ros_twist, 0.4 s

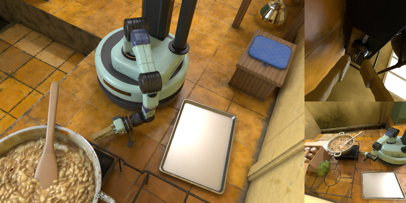R 390 28 62, 78 -59 -22, 30 3 95, 21. Camera 659 366 924, -52 -23 -82, -50 86 8

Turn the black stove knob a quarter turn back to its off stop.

twist: {linear: {x: 0.037, y: -0.026, z: -0.011}, angular: {x: 0.00, y: -0.02, z: -0.01}}
gripper: {position: 0.020}
